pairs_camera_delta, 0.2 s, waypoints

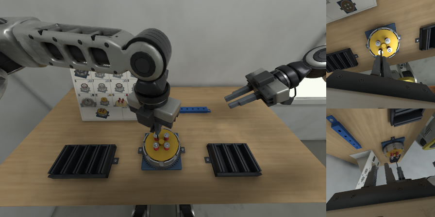R 230 -24 371, -77 44 47, 0 73 -68, 22. L -21 61 320, 0 68 73, 88 34 -32, 4. Base. Head 0 47. Camera 1305, 0 -68 -73

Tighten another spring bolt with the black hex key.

R: position x=+0 y=+0 z=+0 | L: position x=+1 y=+4 z=-3 rotation rx=+0.0 ry=-18.5 rz=-20.0 grip=-4 | base forward=+0 left=+0 turn_left=+0.0
